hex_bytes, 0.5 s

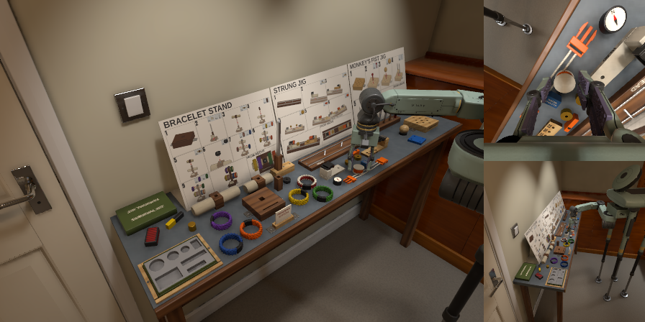R 394 621 904, 0 100 0, -94 0 34, 48. Base. Camera 1474, -3 54 84, 100 5 0

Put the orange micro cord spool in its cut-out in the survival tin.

7FE7FD80980580481EC08800800800
